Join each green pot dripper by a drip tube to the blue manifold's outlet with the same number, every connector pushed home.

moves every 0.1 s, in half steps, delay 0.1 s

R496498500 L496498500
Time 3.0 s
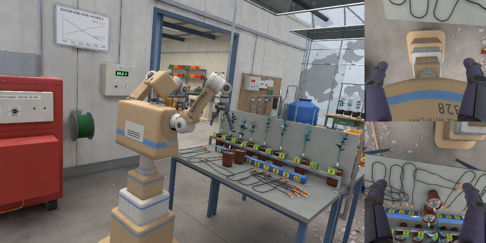C510 R564567621500600500426500568126t500426646i500574647e540502571 L498578685500600500573500432126t500575646i500426647e443505703

R496494500 L496494500
R496486498e501490503 L496488500e501490498
R496476498e504480502 L496478498e503480499
R497468501e504470502 L496468498e503470499
R497460501e503462503 L498460499e502462496
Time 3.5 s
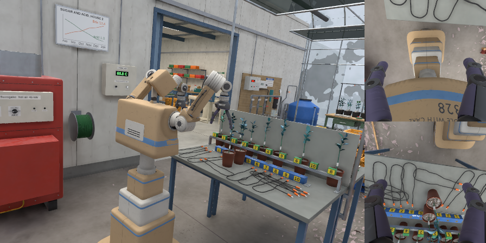C510 R564564621500600500426500568126t500426646i500574647e540500571 L498574685500600500574500432126t500575646i500426647e443503703

R496450500e498456504 L497452501e501458494
R496442500e495452506 L496444500e499454488
R496446498e498456505 L496448500e498456490
R496452498e501458503 L496454500e501458494
R497458501e503460503 L498458499e502460496
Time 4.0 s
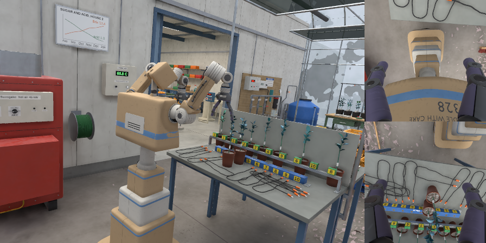C510 R564550621500600500426500568126t500426646i500574647e539488572 L498561685500600500574500432126t500575646i500426647e442491701

R497458501e503460503 L498456499e502460496
R497454501e503460503 L496456500e502460496
R496456500e502458501 L496458500e503460499
R496456500e502458501 L496458500e501460498
R496456498e503460503 L496456498e502460496
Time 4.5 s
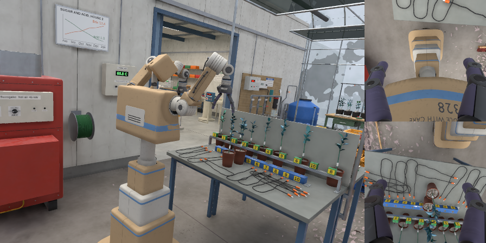C510 R564539621500600500426500568126t500426646i500574647e539476572 L498550685500600500574500432126t500575646i500426647e442480700

R496456498e501458503 L496456498e502460496
R496456500e501460503 L496456498e502460496
R496458500e501460503 L496460500e503462499
R497458501e501460503 L497458501e503460499
R497454501e503458503 L497454501e502458496
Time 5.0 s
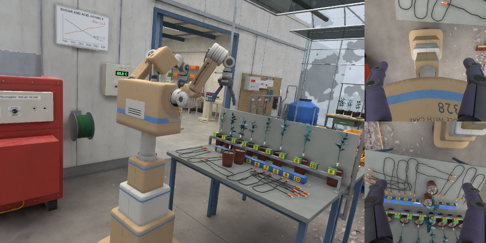C510 R564528621500600500426500568126t500426646i500574647e539465572 L498539685500600500574500432126t500575646i500426647e442468700

R496454500e501458503 L496456500e501458498
R496456500e502460501 L496458500e503460499
R496456498e501458503 L496454500e501460498
R496456498e501458503 L496454500e501458498
R496458500e501460503 L496458500e503460499
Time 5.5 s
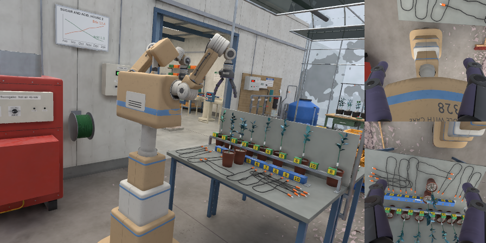C510 R564516621500600500426500568126t500426646i500574647e539453572 L499527685500600500574500432126t500575646i500426647e442457700

R496458500e504460502 L496462500e504462502
R496466500e509464500 L496468498e505464504
R496476500e510474498 L496476498e505472504
R498486499e504486500 L496486500e504486502
Re501496503
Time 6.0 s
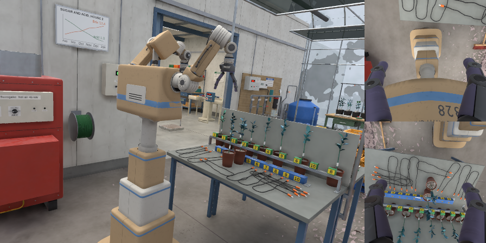C510 R564508621500600500426500568126t500426646i500574647e540443572 L499519685500600500574500432126t500575646i500426647e442447701

hold
hold
hold
hold
R496496500
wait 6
L498498499
L504504502499500497500
L515516507499500493500
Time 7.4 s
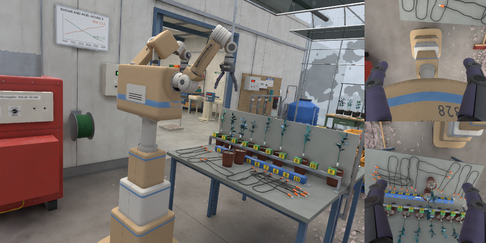C510 R564508621500600500426500568126t500426646i500574647e540443572 L499519685500600500573500432126t500575646i500426647e442446701

L528528510497502488500
L543540511495502482500
L557550510492498479500e520532538
L566560503488496473500e522540543
L575568494482492466500e526554555
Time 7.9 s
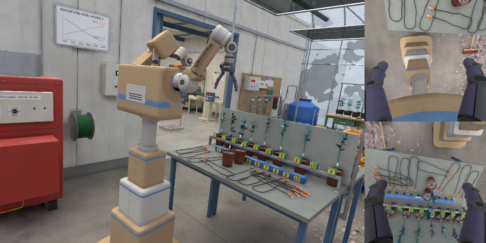C510 R565508621500600500426500568126t500426646i500574647e540443572 L512530688514599495573486433126t500575646i500426647e446452708

L580570483475486463500e525566562
L584572474466480458500e525580566
L583564467459472455500e521590566
L578552463448460455500e514600566
L570540466439450455500e510612561
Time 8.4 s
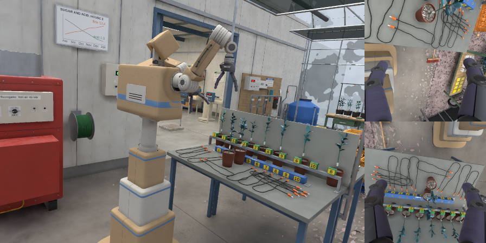C510 R565508621500600500426500568126t500426646i500574647e540443572 L535549681550583474571444457126t500575646i500426647e453470723

L557526480433440459500e502616554
L545516498426430465500e495624546
L529512524423422472500e488624536
L510518551418416477500e478622530
L489532574420410484500e471622520
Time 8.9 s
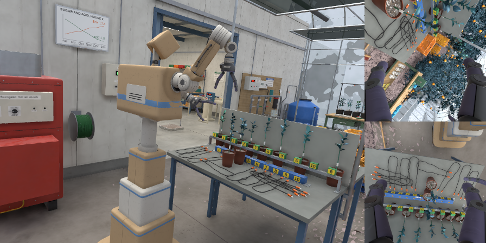C510 R565508621500600500426500568126t500426646i500574647e540443571 L550554681588543479547425545126t500575646i500426647e453501736

L465548587423410492500e467614509
L442566590426410498500e464604502
L422582586435412504500e463594494
L407590575444418508500e465582491
L398590562449424510500e466572489
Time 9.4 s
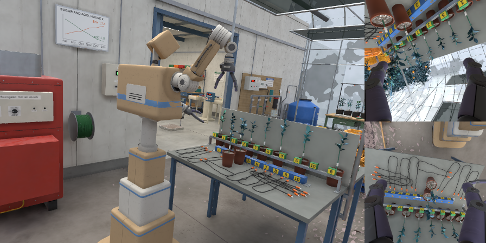C510 R564508621500600500426500568126t500426646i500574647e540443571 L537572705586542528482475595126t500575646i500426647e444530739

L399582545459434512500
L405572530467444514500
L422556518475456511500
L444536508485470509500
L468518503493484506500
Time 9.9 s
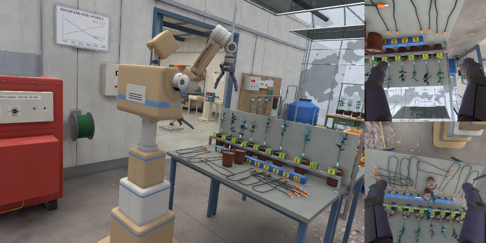C510 R564508621500600500426500568126t500426646i500574647e540443572 L513592714560563549437499578126t500575646i500426647e435544736

hold
L496498500500498500500
hold
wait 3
L494496499
hold
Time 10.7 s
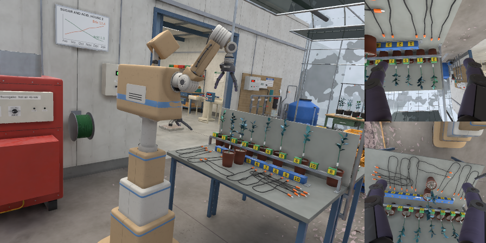C510 R564508621500600500426500568126t500426646i500574647e540443572 L510593715557565551434499575126t500575646i500426647e435546735

hold
hold
L488506527494492504500t500488500i500512500
L478516558490484508500
L460528581485478513500t500489500i500511500
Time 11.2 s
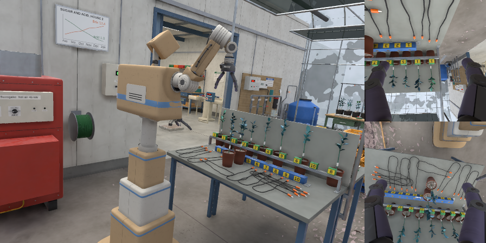C510 R565508621500600500426500568126t500426646i500574647e540443572 L509594719553567551431500572119t500568647i500433647e432548736

L443534593482476516500t500493499i500510499
L423536588479476517500t500494500i500511500
L408536573478478519500t500495500i500511500
L395536554477484518500t500494500i500512500e426552430
L389534533477490516500t500493500i500512496e435542425
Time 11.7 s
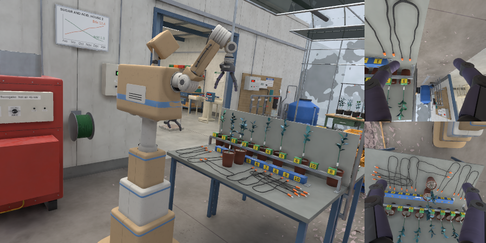C510 R564508621500600500426500568126t500426646i500574647e540443572 L489605740531584545418500557091t500556646i500449647e408567723

L382536515477496516500t500492500i500512492e438534422
L383536496477502516500t500492500i500513485
L386536480477506516500t500492497i500511487
L388538465477510516500t500492494i500510492
L397540452479514517500t500492491i500510497
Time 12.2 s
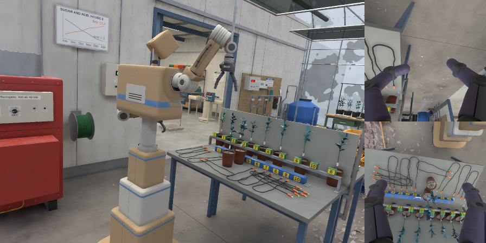C510 R564508621500600500426500568126t500426646i500574647e540443572 L457615740518595524418501557058t500544645i500469632e392576700

L400544440481518518500t500489488i500506499
L405544433481522518500t500489490i500505500e455492438
L409542429481524518500t500491493i500505500e455486443
L412540423483526519500t500494497i500504500e454482446
L414536424485528519500t500495499e452478455
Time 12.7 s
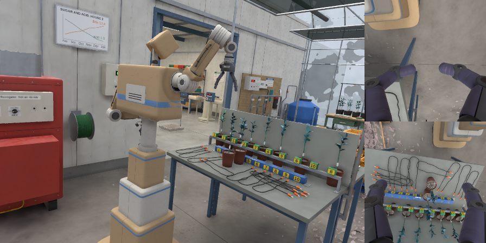C510 R564508621500600500426500568126t500426646i500574647e540443572 L431628723505600504431500572034t500529631i500478631e380575680

L411534421483532523500t500495500e448472466
L412528423482532525500t500495499i500502499e444468479
L406522421484534526500t500491497i500510495e435464493
L406516425486534527500t500499499i500504498e431458507
L402512425488536527500t500494497i500510495e429452521
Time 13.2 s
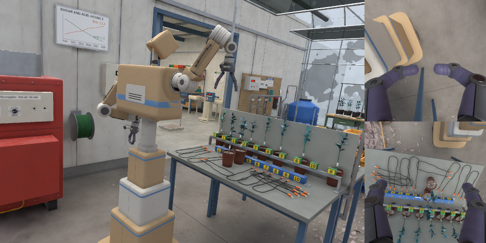C510 R564508621500600500426500568126t500426646i500574647e540443572 L406636701482598491456500590018t500519628i500485628e365567671

L401504427490534528500t500502502i500494503e433450536
L398496428490532526500e435448552
L397488432493532525500e446448568
L402480434496530524500e462454579
L406472436496526524500e478464578
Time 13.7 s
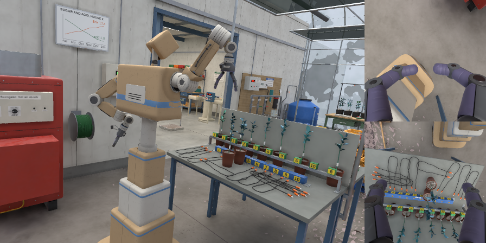C510 R564508621500600500426500568126t500426646i500574647e540443572 L377635682455589495487500599023t500520630i500481630e346552684

L422468443495520520500e493478560
L443468455498514514500
L471480472499506508500
hold
L502498496
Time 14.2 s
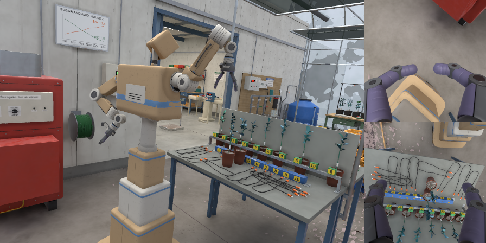C510 R564508622500600500426500568126t500426646i500574647e540443572 L361629671443582501502500600024t500521630i500480631e344546699

hold
hold
hold
hold
L503500499
hold
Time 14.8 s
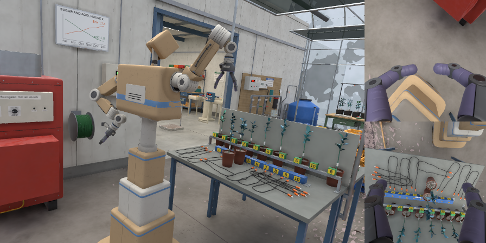C510 R564508621500600500426500568126t500426646i500574647e540443572 L361629671443582500501501600024t500521630i500480631e344546699

hold
hold
B501500498
B502499493
B505497486
B508495478
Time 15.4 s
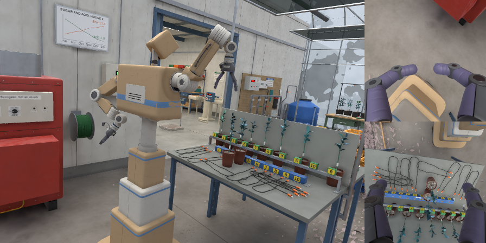C510 R564508621500600500427500568126t500426646i500574647e540443572 L362629672443582501502501600024t500521630i500480631e345547699

B511494471
B513492463
B515491457
B518490451
B520488445
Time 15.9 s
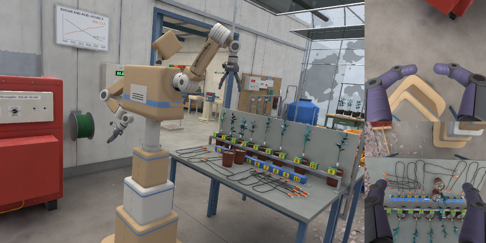C510 R569508609500600500436500577126t500426646i500574647e539443563 L375629684444582507514501599024t500521630i500480631e361547714

B522487439
B523486434
B525484429
B526483424
B527483424
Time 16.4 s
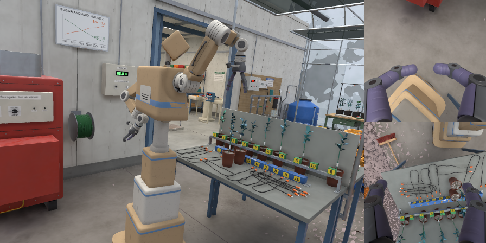C510 R574508585500600500456500590126t500426646i500574647e534443547 L403629704447582521537501593024t500521630i500480631e397547736

B528483421
B529482418
B528482418
B529481417
B529482419
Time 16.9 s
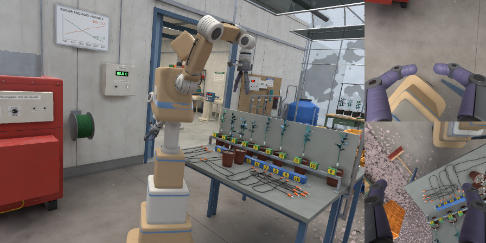C510 R571508553500600500485500599126t500426646i500574647e522443529 L445629718456582536564501577024t500521630i500480631e448547751

B529482418
B528482420
B527482422
B526483425
B525485430
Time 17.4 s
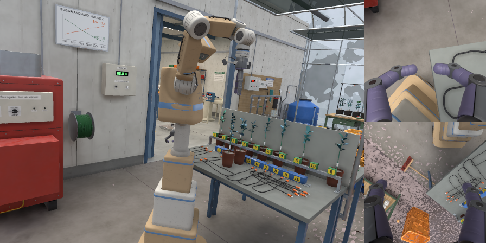C510 R560508523500600500516500599126t500426646i500574647e505443516 L489629719468582547584501554024t500521630i500480631e502547749

B524486433
B522486438
B519488446
B517490452
B515491457
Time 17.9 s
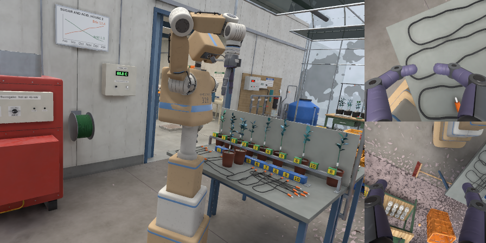C510 R544508503500600500539500592126t500426646i500574647e489443509 L523629710481582554595501533024t500521630i500480631e542547736

B513492463
B510494471
B508496479
B505497486
B502499494
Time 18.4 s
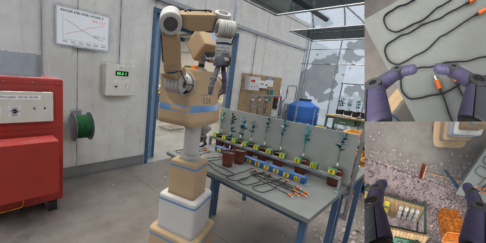C510 R534508494500600500551500586126t500426646i500574647e480443507 L539629702488582556598501520024t500521630i500480631e562547726

hold
hold
hold
hold
hold
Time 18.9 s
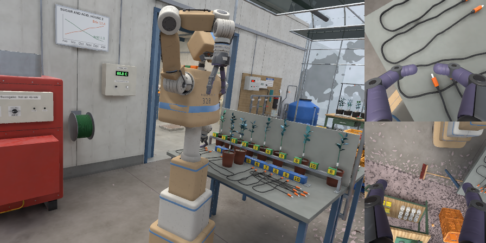C510 R533508494500600500551500586126t500426646i500574647e480443507 L540629702489582556598501519024t500521630i500480631e564547725

L509520489513500501500
L519542478524500504500
L522556470532498506500
L525562468535498505500
L525562469532498506500
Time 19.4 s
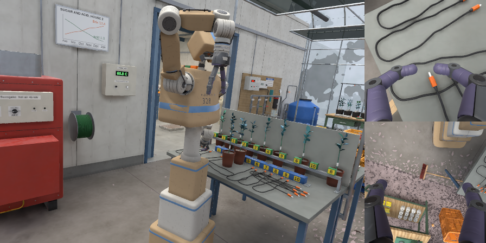C510 R533508494500600500551500586126t500426646i500574647e480443507 L544637698486572568598501520024t500521630i500480631e556558715

L520558474526498505500
L510548487514500502500
L501534503
L499524506499500497500
L498518504
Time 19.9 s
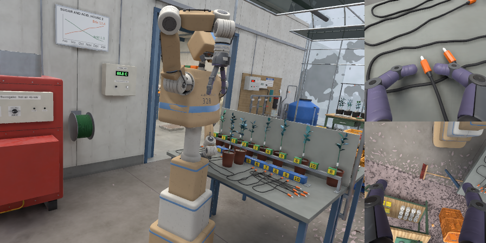C510 R533508493500600500551500586126t500426646i500574647e480443507 L548651693483557581598500521024t500521630i500480631e553571696

hold
L499504502
hold
hold
Lt500494500i500505500
hold
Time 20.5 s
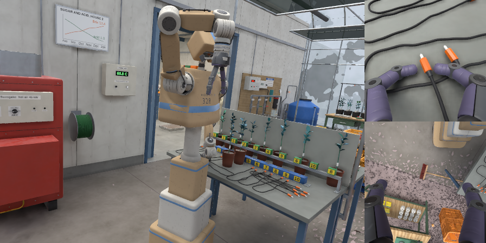C510 R533508493500600500551500586126t500426646i500574647e480443507 L548653694483557581598499521024t500521630i500480630e554571695

hold
Lt500501500i500505500
Lt500501500i500505501
hold
Li500505500
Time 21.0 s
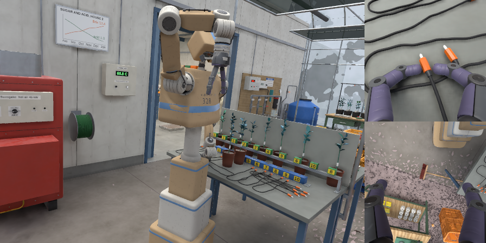C510 R533508493500600500551500586126t500426646i500574647e480443507 L548653694484557580598498521016t500520630i500487630e554571695

Li500505500
Li500505500
Li500505500
Lt500495499i500506497
Lt500485493i500518487
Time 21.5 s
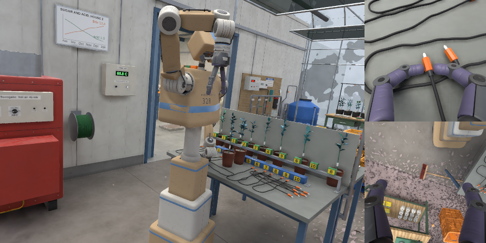C510 R533508493500600500551500586126t500426646i500574647e480443507 L548653694483557580598499521012t500520630i500492631e554571695

Lt500477486i500528475
Lt500475484i500530472
L497498503
L497492503
L497480507t500476483i500533469
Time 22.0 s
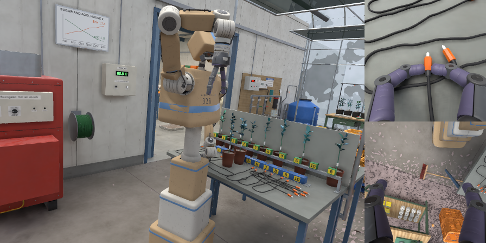C510 R533508493500600500551500586126t500426646i500574647e480443507 L548652694483557580598499521007t500516629i500492631e554571695

L497466512t500477484i500532471
L497468512t500480487i500529476
Lt500484490i500525481
L499496502t500487492i500521485
Lt500488493i500520487
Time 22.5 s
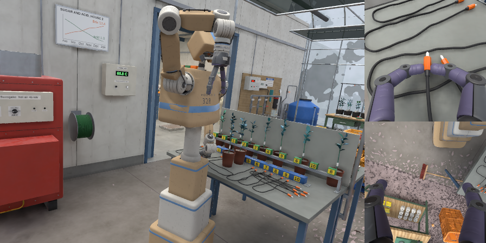C510 R533508494500600500551500586126t500426646i500574647e480443507 L547647695483557580598499521007t500515630i500492632e553569700

hold
hold
hold
L507490514486508498500
L514482528468516494500
L523486541452524494500
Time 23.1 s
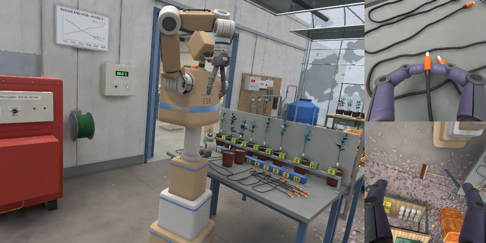C510 R533508493500600500551500586126t500426646i500574647e480443507 L549646697487564576599499517007t500516630i500492632e554567702

L534496550441528495500
L548492554435528499500t500485491i500522483
L565484551433526503500t500483489i500525480
L590478543433518503500t500481487i500528476
L607474539434506505500t500479485i500531472e637358517
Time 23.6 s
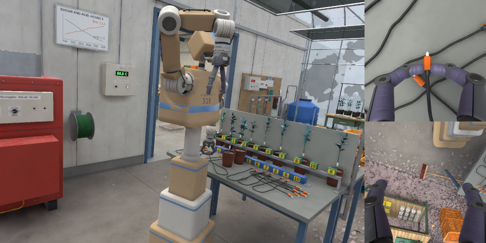C510 R533508494500600500551500586126t500426646i500574647e480443507 L562644709502595532600500493007t500515630i500492632e571539729

L615472536441494509500t500477483i500533469e637386483
L623470538447486507500t500476482i500534467
L625468534450480504500
L621464528453478501500
L618462525456476500500
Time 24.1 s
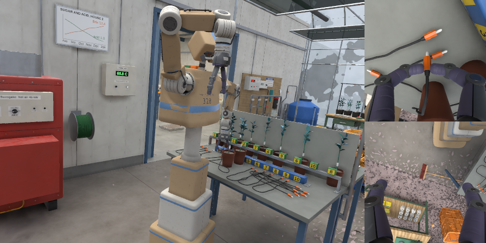C510 R534508494500600500551500586126t500426646i500574647e480443507 L594637717498598482600503503007t500515630i500492632e598512727

L615464521458474496500
L613474511457470494500
L612482500459464493500
L594494490467466492500
L571502484476474494500
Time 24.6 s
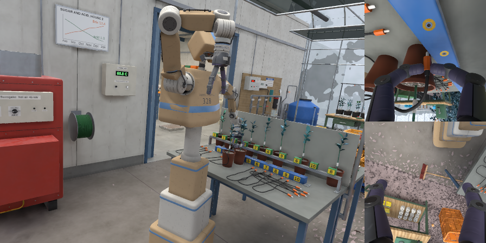C510 R533508494500600500551500586126t500426646i500574647e480443507 L626630719511584447596505529006t500515630i500492632e594520728

L539502487486484496500t500478483i500533468
L511498494t500481486i500530474
Lt500484490i500526480
L496498500501500498500t500488492i500521485
Lt500488493i500520486
